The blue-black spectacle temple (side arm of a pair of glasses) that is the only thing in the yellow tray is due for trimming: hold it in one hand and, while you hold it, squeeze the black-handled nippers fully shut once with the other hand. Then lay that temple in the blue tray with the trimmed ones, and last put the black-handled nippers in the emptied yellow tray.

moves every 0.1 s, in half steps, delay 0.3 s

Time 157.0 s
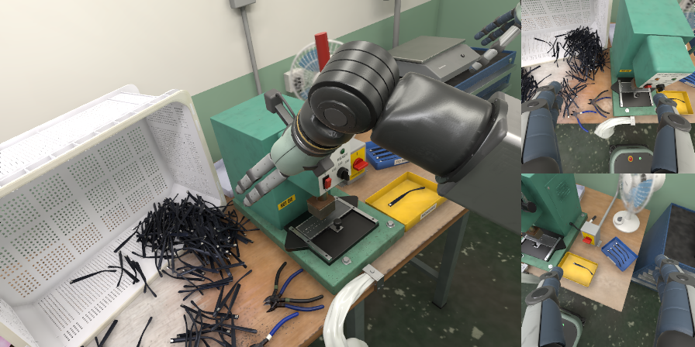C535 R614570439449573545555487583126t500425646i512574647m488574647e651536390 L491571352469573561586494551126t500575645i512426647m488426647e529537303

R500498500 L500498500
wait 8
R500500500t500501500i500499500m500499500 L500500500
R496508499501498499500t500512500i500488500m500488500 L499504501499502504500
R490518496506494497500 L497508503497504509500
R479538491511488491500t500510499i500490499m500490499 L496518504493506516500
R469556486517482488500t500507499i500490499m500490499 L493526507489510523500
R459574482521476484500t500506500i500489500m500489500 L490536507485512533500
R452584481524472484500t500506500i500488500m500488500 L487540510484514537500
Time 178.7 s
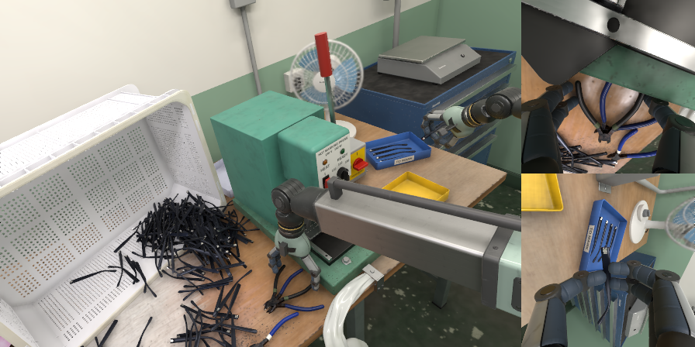C535 R602636462467564569461424552002t500489629i512508630m488508630e633593398 L485667373491599493579503439098t500560646i512443648m488449648e507602360

L499500504500496500500m500505500
L500500503500496500500t500495500i500501499m500506500
Lt500494500i500502500m500506500
L500498500m500507500
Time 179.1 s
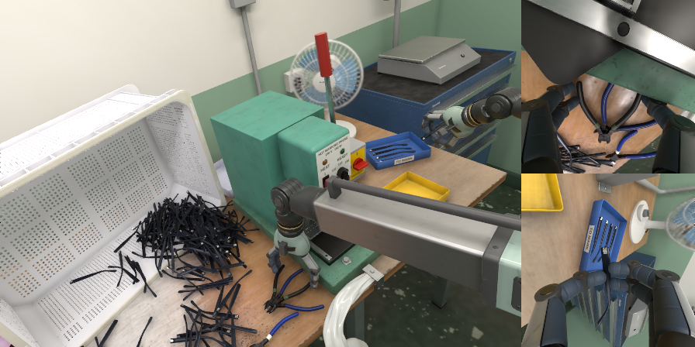C535 R602636462467564569461424552002t500489629i512508630m488508630e633593398 L484667374491599493581503441093t500557646i512445648m488450647e507602361

Lt500495500i500502500
Lt500495501i500502500m500507500
Li500502500
Lt500494500i500502500m500507500
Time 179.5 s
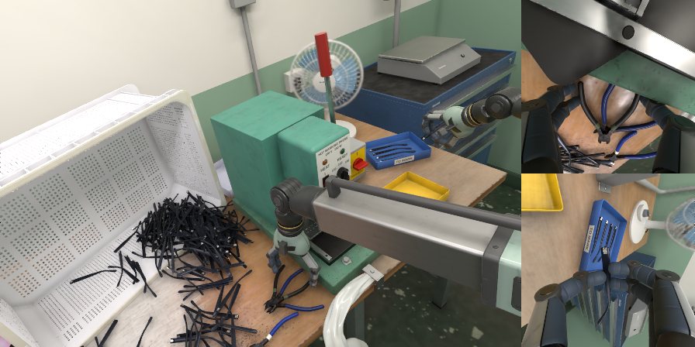C535 R602636462467564569461424552002t500489629i512508630m488508630e633593398 L484667374491599493582503442089t500555645i512447647m488452647e507602361

Li500502500
Lt500494500i500502500
Lt500495500i500502500m500507500
Li500502500
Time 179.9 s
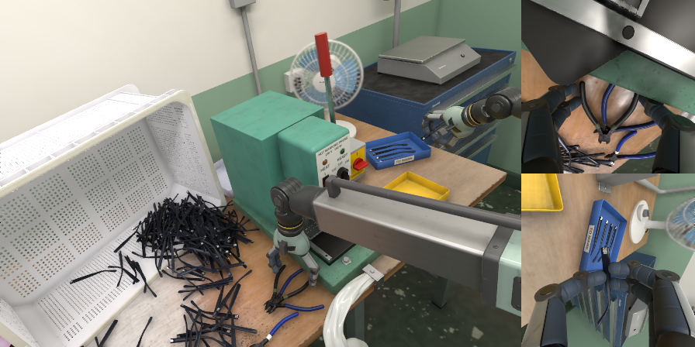C535 R602636462467564569461424552002t500489629i512508630m488508630e633593398 L484667374491599493582503442085t500553646i512449647m488454647e507602361

Lt500495500i500502500
Lt500495500i500502500m500507499
Lt500495500m500507499
Lt500494500i500502499m500507499
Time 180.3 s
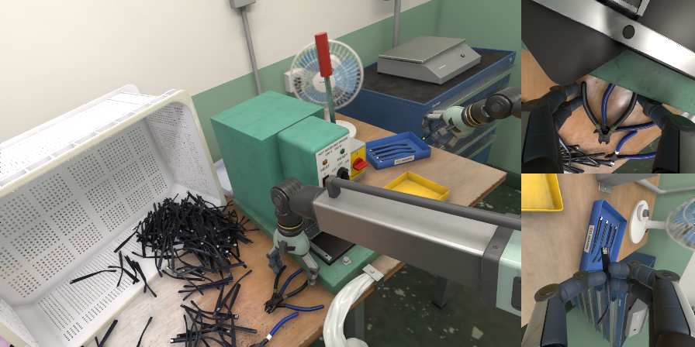C535 R602636462467564569461424552002t500489629i512508630m488508630e633593398 L484667374491599493582503442081t500551645i512451647m488455647e507602361

Li500502500m500507500
Lt500494500i500502500
Lt500494500i500502500m500507500
Li500502500
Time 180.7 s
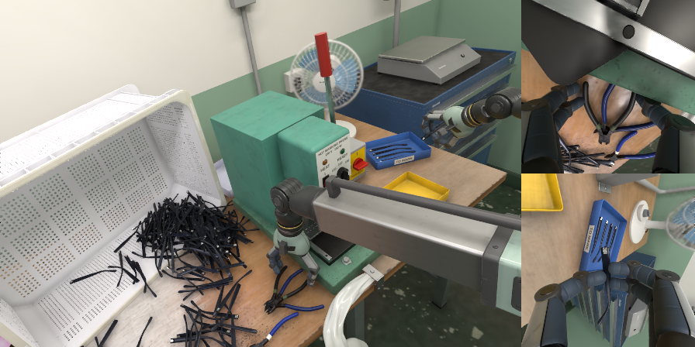C535 R602636462467564569461424552002t500489629i512508630m488508630e633593398 L484667374491599493582503442077t500549645i512453647m488458647e507602361

Lt500494500i500502500m500507500
Li500503500m500507500
Lt500494500m500508500
hold
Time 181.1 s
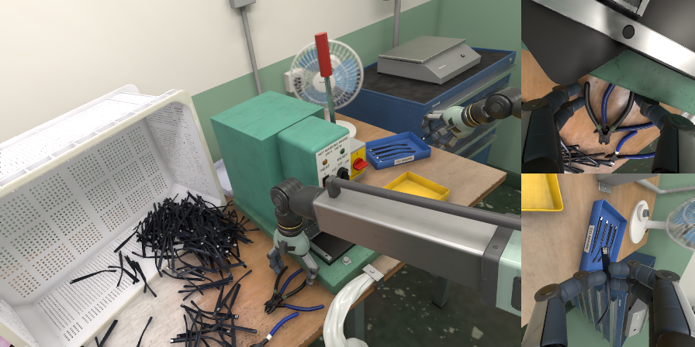C535 R602636462467564569461424552002t500489629i512508630m488508630e633593398 L484667374491599493582503442073t500546645i512455647m488459647e507602361

Lt500494500i500502500m500508499
hold
Lt500494500i500503500
Lt500494499m500507499
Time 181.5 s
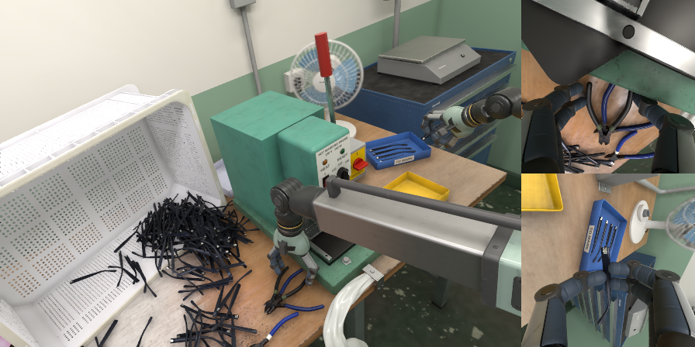C535 R602636462467564569461424552002t500489629i512508630m488508630e633593398 L484667374491599493582503442068t500544646i512457647m488462647e507602361

Lt500494499m500507499
Lt500494499i500502499m500508499
Lt500494499i500503499
Lt500494500m500508500
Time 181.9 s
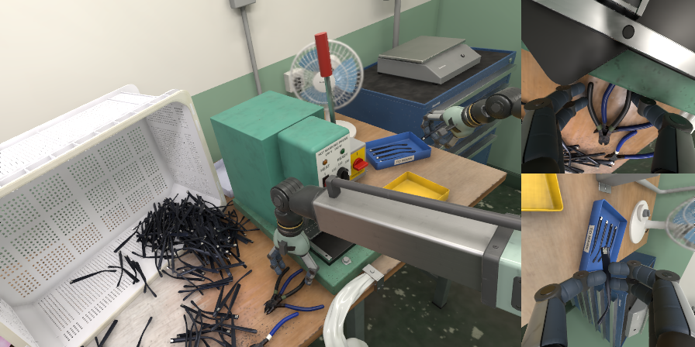C535 R602636462467564569461424552002t500489629i512508630m488508630e633593398 L484667374491599493582503442063t500542645i512460647m488463647e507602361

Lt500494500i500502500
Lt500494500i500502500m500508499
Li500502500m500508499
Lt500494499i500502500m500508499
